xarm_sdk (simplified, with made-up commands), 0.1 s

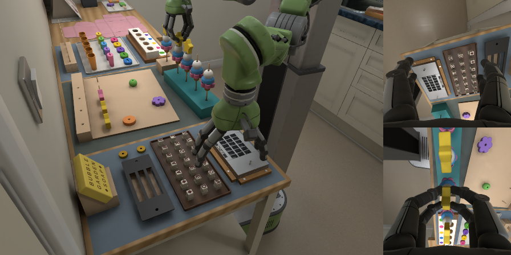R 283 -160 194, 1 0 -100, 99 16 1, 10, tips 18 -14 146, 18 12 144, -18 11 145, -18 -15 147. L 346 425 148, 0 0 -100, 98 -18 0, 126, tips 18 74 147, 18 -74 147, -18 -74 147, -18 74 147. Base. Camera 581 799 576, -27 -72 -64, -94 34 2
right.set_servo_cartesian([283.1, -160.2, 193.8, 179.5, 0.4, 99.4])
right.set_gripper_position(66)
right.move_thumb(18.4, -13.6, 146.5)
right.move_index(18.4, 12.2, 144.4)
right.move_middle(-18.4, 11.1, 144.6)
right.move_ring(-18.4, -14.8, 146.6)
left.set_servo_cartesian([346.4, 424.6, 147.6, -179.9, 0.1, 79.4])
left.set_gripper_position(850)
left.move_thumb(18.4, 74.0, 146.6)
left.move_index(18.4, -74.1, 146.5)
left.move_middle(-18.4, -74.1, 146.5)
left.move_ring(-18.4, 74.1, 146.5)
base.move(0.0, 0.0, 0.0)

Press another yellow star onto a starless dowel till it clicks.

right.set_servo_cartesian([283.7, -160.8, 194.5, 179.6, 0.5, 99.4])
right.set_gripper_position(69)
right.move_thumb(18.4, -14.0, 146.1)
right.move_index(18.4, 13.2, 144.4)
right.move_middle(-18.4, 12.1, 144.6)
right.move_ring(-18.4, -15.8, 146.6)
left.set_servo_cartesian([346.7, 424.1, 147.8, -179.9, 0.1, 79.4])
